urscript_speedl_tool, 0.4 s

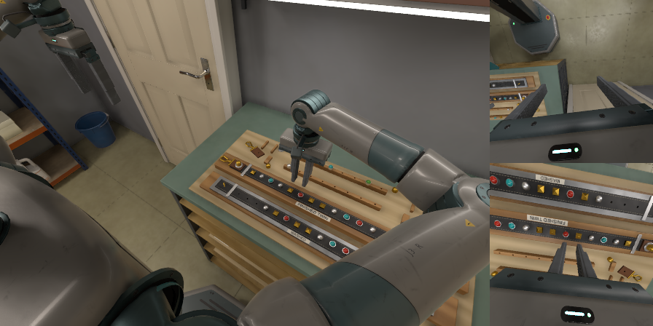R 122 589 449, -1 100 -1, -82 0 57, 25. L -442 332 593, 0 100 0, -86 0 51, 128. Base. Camera 666, -6 74 67, 100 8 0

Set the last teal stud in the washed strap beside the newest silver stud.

speedl(in_tool([-0.197, -0.078, 0.003, 0.00, 0.00, 0.00]), a=5) # right
rq_move(206) # right
speedl(in_tool([0.000, 0.000, 0.000, 0.00, 0.00, 0.00]), a=5) # left
rq_move(0) # left
set_base([0.000, 0.000, 0.000])
